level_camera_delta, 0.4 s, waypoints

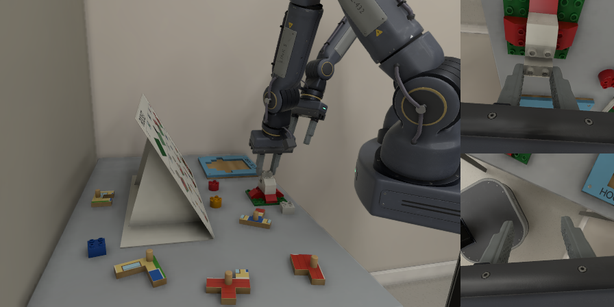R 224 223 972, -25 94 -23, -67 0 74, 56. L 112 289 845, -7 95 31, -98 0 -22, 31. Base. Camera 367, 1 28 96, 100 -4 0

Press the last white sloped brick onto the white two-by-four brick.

R500500500501500499500 L500504498500500500469 B500500500
